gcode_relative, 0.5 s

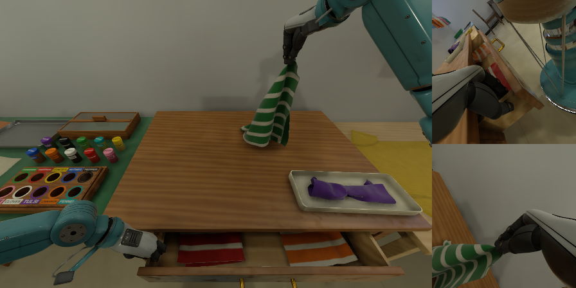R 675 -210 1182, 33 -14 -93, 90 34 27, 0, tips 14 45 125, 21 50 126, 3 47 126. L 299 185 769, 0 -1 -100, 0 100 -1, 4, tips 15 -38 124, 21 -57 125, 5 -58 124. Base. Head 0 42. Camera 176 0 1308, 74 0 -67, 0 -100 0

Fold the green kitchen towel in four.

T1 G91 G1 X-16.6 Y1.4 Z40.7 A-10.5 B2.4 C9.7 S0.0
T2 G91 G1 X0.0 Y0.0 Z0.0 A0.0 B0.0 C0.0 S0.0
